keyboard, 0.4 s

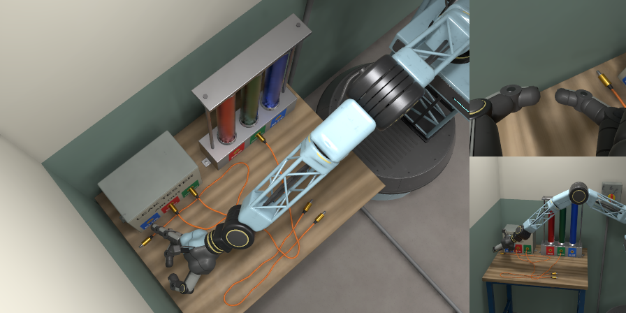R -178 1345 81, -69 63 -34, -27 22 94, 19, tips 0 -22 158, 30 125 157, 0 20 160, -30 118 163. Base. Camera 1448, 0 96 29, 100 0 0

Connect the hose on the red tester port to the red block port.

> a26 f12 s6 i1 q10 l1 ring 0 2 -2
